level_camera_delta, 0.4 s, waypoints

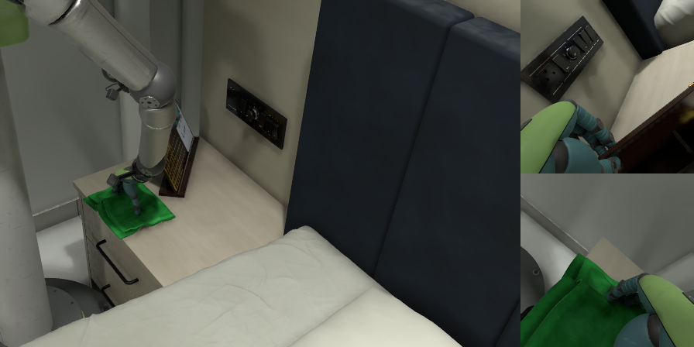R -271 1096 1250, 0 100 0, -68 0 74, 94, tips 15 -9 123, 20 95 126, 4 105 126, -12 107 122, -28 104 102. L -183 977 1445, 26 97 -4, -96 26 14, 2, tips 15 -37 124, 21 -54 125, 4 -54 125, -12 -52 122, -27 -51 109. Camera 1577, 6 61 79, 100 -9 0

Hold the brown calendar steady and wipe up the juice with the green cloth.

R475500525500506500502t500501501i501500500m499506499r500500500 L499501501499499501498t499490497i499507497m500502499r500501500l500500500
